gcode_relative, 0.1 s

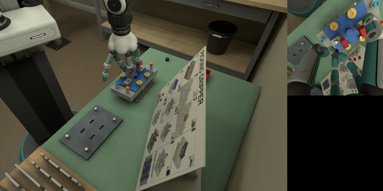R 430 356 159, -1 0 -100, 92 39 0, 13, tips 0 -13 146, 89 -29 145, 8 12 146, -9 12 146, -89 -29 145. Base. Camera 961 76 636, -56 38 -73, 58 82 -2

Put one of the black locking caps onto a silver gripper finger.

G91 G1 X0.0 Y0.0 Z0.0 A0.0 B0.0 C0.0 S0.6
